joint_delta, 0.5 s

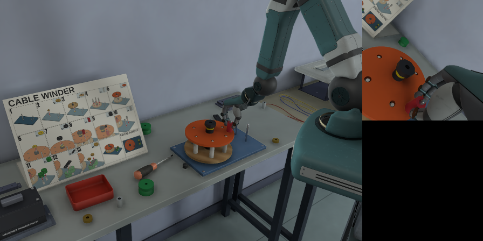R joints 24 33 143 -34 -3, 432 -151 136, 2 -4 -100, 93 -37 3, 15, tips 16 30 124, 24 61 125, 7 59 125. Torso joints 792. Base. Camera 41 937 787, 42 -76 -49, -86 -50 3

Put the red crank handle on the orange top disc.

R499500500500501520t500491500i500511500m500513500 B500500500
